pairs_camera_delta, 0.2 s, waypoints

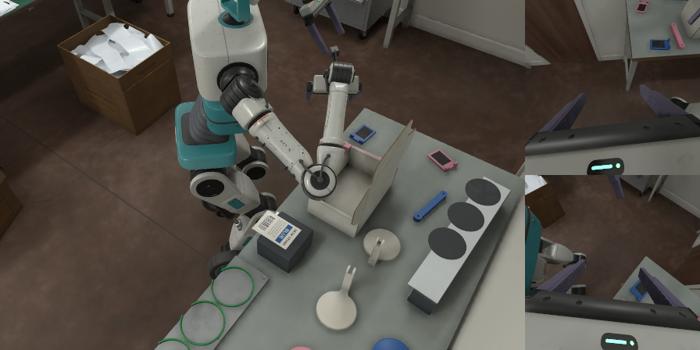R 219 -256 1472, 3 5 100, 100 3 -4, 128. L 258 -494 1665, 51 74 43, -51 67 -54, 128. Base. Camera 1141, -1 -63 -78

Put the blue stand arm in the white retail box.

R: position x=+1 y=+1 z=+0 rotation rx=+0.1 ry=-0.1 rz=+0.0 | L: position x=+1 y=+1 z=+0 rotation rx=+0.1 ry=+0.0 rz=+0.0 | base forward=+12 left=-1 turn_left=-5.4
